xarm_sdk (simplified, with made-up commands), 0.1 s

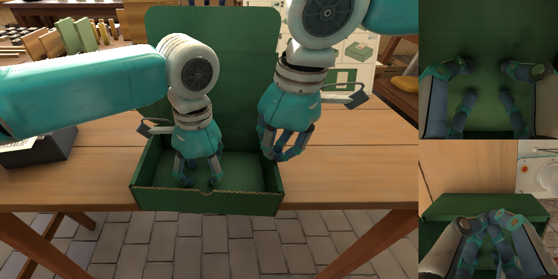R 405 -113 85, 1 0 -100, -67 74 0, 0, tips 0 -4 124, 9 0 125, 0 5 123, -9 0 124. L 418 16 17, 0 -7 -100, 75 66 -5, 44, tips 0 28 123, 29 0 123, 0 -29 123, -29 0 123. Base. Head 0 42. Camera 156 0 335, 75 0 -67, 0 -100 0
right.set_servo_cartesian([404.7, -113.3, 84.7, -179.9, 0.5, -137.9])
right.set_gripper_position(0)
right.move_thumb(0.0, -4.3, 123.8)
right.move_index(8.9, 0.0, 124.8)
right.move_middle(0.0, 5.5, 123.3)
right.move_ring(-8.7, 0.0, 124.4)
left.set_servo_cartesian([417.9, 15.6, 16.5, -177.2, 2.8, 131.3])
left.set_gripper_position(294)
left.move_thumb(0.0, 28.5, 123.1)
left.move_index(28.5, 0.0, 123.1)
left.move_middle(0.0, -28.6, 123.4)
left.move_ring(-28.8, 0.0, 123.3)
base.move(0.0, 0.0, 0.0)
head.move(0.0, 41.9)

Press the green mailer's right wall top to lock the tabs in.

right.set_servo_cartesian([405.6, -114.4, 71.0, -180.0, -0.2, -138.0])
right.move_thumb(0.0, 7.1, 117.3)
right.move_index(-9.1, 0.0, 114.3)
right.move_middle(0.0, -10.2, 114.4)
right.move_ring(7.8, 0.0, 114.5)
left.set_servo_cartesian([416.4, 17.3, 3.7, -176.3, 2.9, 131.6])
left.set_gripper_position(321)
left.move_thumb(0.0, 32.9, 124.6)
left.move_index(42.5, 0.0, 126.1)
left.move_middle(0.0, -28.6, 123.5)
left.move_ring(-29.5, 0.0, 123.5)
base.move(0.1, 0.0, 0.0)
